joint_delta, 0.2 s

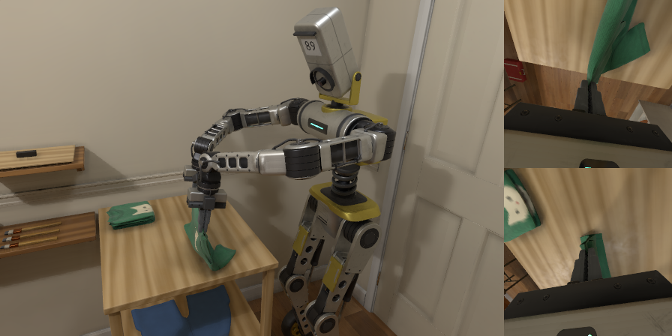R joints 73 44 -85 96 67 -81 148, 494 -215 908, 17 -7 -98, -98 7 -18, 3. L joints 91 17 -105 77 83 -75 -32, 537 72 942, 18 7 -98, -98 7 -17, 3. Torso joints 459. Base. Camera 748 950 1488, -36 -86 -36, -93 38 2

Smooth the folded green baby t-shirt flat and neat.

R494500498499494506501498 L495501498502494505503498 B500500500
